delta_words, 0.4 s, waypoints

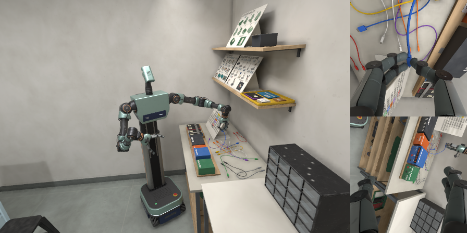R -192 696 1250, 67 65 37, 52 -76 39, 126, tips 0 -75 146, 12 74 147, -12 74 147. L 405 796 1638, -9 97 21, -98 -5 -18, 3, tips 0 11 145, 12 -10 146, -12 -8 146. Base. Camera 1800, -3 35 93, 100 8 0

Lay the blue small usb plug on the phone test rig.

R near 1 tipaway 0 L left 75 up 18 near 25 tipaway 4 ccw 16 close 3t500492497i500507497m500505498 B500500500
